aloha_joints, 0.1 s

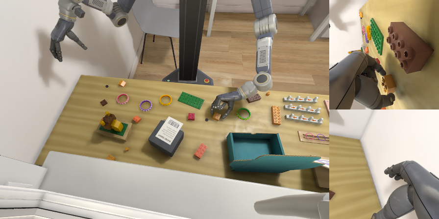R joints 81 45 -41 103 25 -93 22, 409 -546 1029, 10 0 -99, 68 -73 7, 96, tips 15 -12 123, 21 106 124, 4 106 125, -13 107 122, -28 104 102. L joints 43 36 -64 55 94 -61 -150, 566 125 780, 67 -32 -67, 44 90 0, 26, tips 15 -19 124, 15 -75 125, 7 -44 73, -10 -40 63, -22 -39 57. Torso joints 616. Base. Camera 967 -60 1521, -49 -9 -87, -7 100 -7
[0.742, 0.632, -1.118, 0.967, 1.637, -1.059, -2.625, 0.27, 0.015, -0.019, 0.124, 0.015, -0.075, 0.125, 0.007, -0.044, 0.073, -0.010, -0.040, 0.063, -0.022, -0.039, 0.057, 1.418, 0.779, -0.714, 1.804, 0.440, -1.631, 0.377, 1.00, 0.015, -0.012, 0.123, 0.021, 0.106, 0.124, 0.004, 0.106, 0.125, -0.013, 0.107, 0.122, -0.028, 0.104, 0.102, 0.616, 0.000, 0.000, 0.000]

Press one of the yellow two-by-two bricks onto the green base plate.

[0.811, 0.619, -1.140, 1.069, 1.591, -1.088, -2.554, 0.27, 0.015, -0.018, 0.124, 0.014, -0.074, 0.125, 0.007, -0.044, 0.073, -0.010, -0.040, 0.065, -0.022, -0.039, 0.059, 1.419, 0.778, -0.714, 1.804, 0.441, -1.631, 0.377, 1.00, 0.015, -0.012, 0.123, 0.021, 0.106, 0.124, 0.004, 0.106, 0.125, -0.013, 0.107, 0.122, -0.028, 0.104, 0.102, 0.616, 0.000, 0.000, 0.000]
